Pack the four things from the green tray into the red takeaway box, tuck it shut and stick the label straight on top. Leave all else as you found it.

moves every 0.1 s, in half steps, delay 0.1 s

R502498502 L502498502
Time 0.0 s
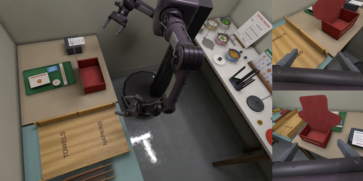C560 R485703470448549430425513565110e577715540 L509728350425559531546513588110e565615352

R502494502 L502492502
R502480502e500482498 L502480502e500484500
R502464502e502464498 L502464502e500468498
R503452504e496456501 L502452502e500456500
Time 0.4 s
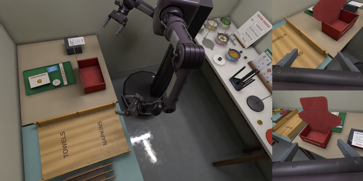C560 R485700470448549430425513565110e577714540 L509725350426559531546512588110e566613353

R505448503e488458502 L502446502e500452502
R502450502e490460500 L502450502e500454502
R502458502e496460499 L503458504e500462500
R502462502e502460498 L503462504e500466498
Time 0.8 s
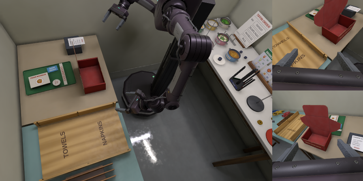C560 R485689470448549430425513565110e575704540 L509714350426559531546512588110e566602353

R502472502e514460498 L502472502e499474494
Re512476498 L502486502e499490494
hold
R503498504
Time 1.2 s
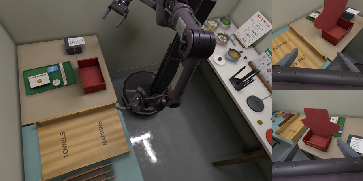C560 R485685470448550430425513565110e577696540 L509710350425559531546512588110e565596352

hold
hold
hold
B502501505
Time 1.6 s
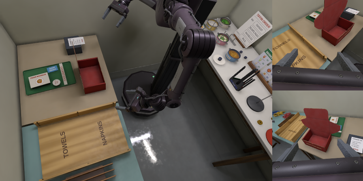C560 R485685470448549430425513565110e577697540 L509710350426559531546512588110e566596352

B504504514
B507507523
B510510532
B513513541
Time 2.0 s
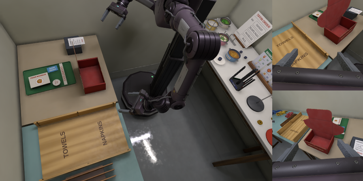C560 R484685463452549427422513561110e573697538 L514709345424559527541513590110e569596350

B516515549
B518517556
B519519563
B520521568
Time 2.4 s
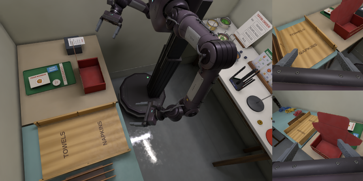C560 R479685439464549421413513547110e557697529 L528710327421559514526512596110e581597342

R504498501 B522522572
B523523576
B523524578
B523524579
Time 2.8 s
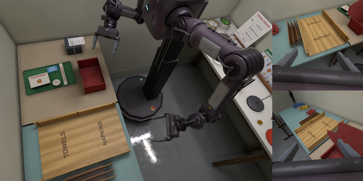C560 R481685406483549415404513526110e536697511 L554710308420559496504512599110e601596335

B524524578
B524524577
B522523574
B521522571
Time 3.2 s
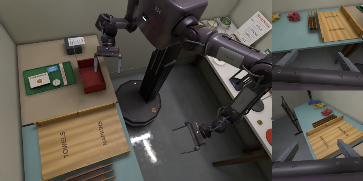C560 R490685372504549413401513502110e518697488 L585710294423559477480512597110e624596332

B520520566
B518518560
B516516552
B514514545
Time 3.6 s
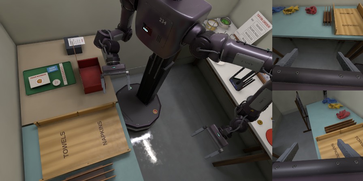C560 R504685346521550416402513483110e509697465 L612710289429559462461512591110e644596334

R499498504 B512511537
B509508529
B506505519
B503503509
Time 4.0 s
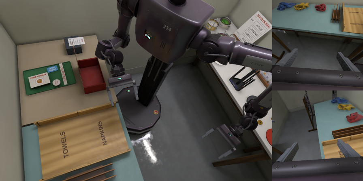C560 R513685334530550419405513472110e505697450 L627710288434559455452512587110e655596337

hold
hold
hold
hold
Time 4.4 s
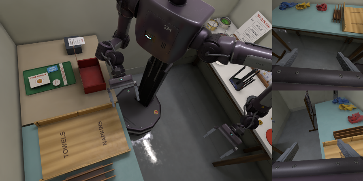C560 R514685333531549419405513472110e505697448 L628709289434559454451512586110e656596337

hold
hold
R502496502
R508490499498496500500e479498494
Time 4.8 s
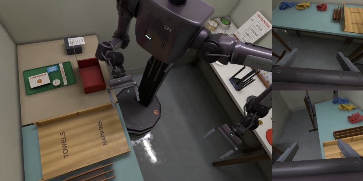C560 R514685333531550419405513472110e505697448 L628710288434559454451512586110e656596337

R513486496496494503500e460498491
R517486493498494502500e451496488
R521486492498492502500e443492486
R523488494498490502500e431486486
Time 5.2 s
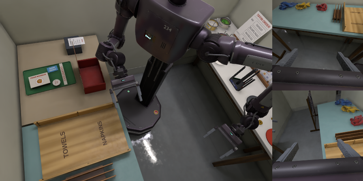C560 R518682331534549419406511467110e497696446 L628709289434559454451512586110e656596337

R524492498501490504500e420480485
R520500501503492506500e412470483
R513510504505492505500e408462485
R503520506507494505500e404452486
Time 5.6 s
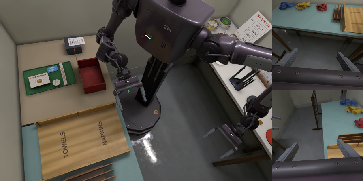C560 R523682330537551423408508461110e480691443 L628710289434559454451512586110e656596337

R490528510509498507500e403440490
R472536513511502506500e406430496
R454542516515506505500e411422503
R434546519515512505500e420414510
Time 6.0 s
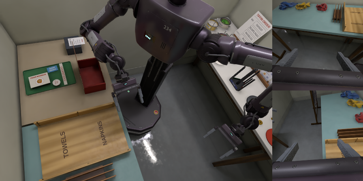C560 R519689331535559427408507462110e459678442 L628710288434559454451512586110e656596337

R416544521515516505500e428410519
R401538523515522504500e439410525
R389530525514526502500e451410531
R381524529512530500500e464414537
